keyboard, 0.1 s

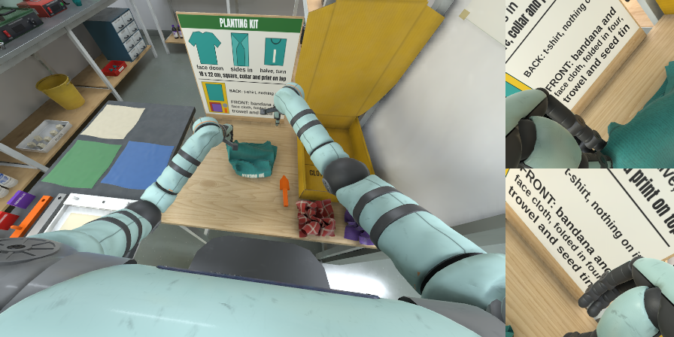R 99 509 559, 0 100 2, 3 -2 100, 27, tips 13 19 105, 18 59 106, 4 59 105. L -96 537 466, 2 99 11, -21 11 -97, 0, tips 12 -29 105, 17 -42 105, 3 -42 106. Base. Head 7 55. Camera 1453, 0 85 53, 100 0 0

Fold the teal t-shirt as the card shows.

R> a1 f1 s4 q1 z13 L> r4 s5 x1
